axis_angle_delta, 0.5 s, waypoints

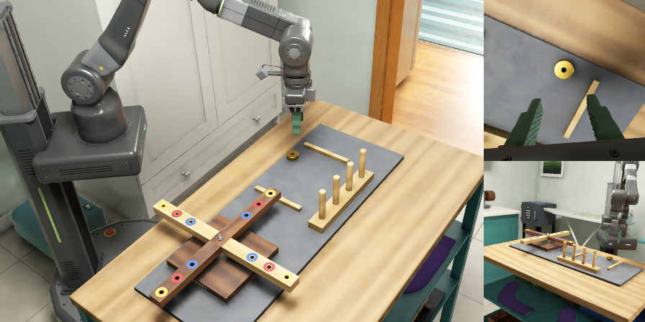R 620 -194 131, 1 0 -100, 22 97 0, 51. Camera 486 -1423 1013, -1 78 -63, 100 -4 -8

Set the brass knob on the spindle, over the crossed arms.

position: -1.5 0.4 -6.3; rotation: 0.66 -0.24 -0.71 0.2
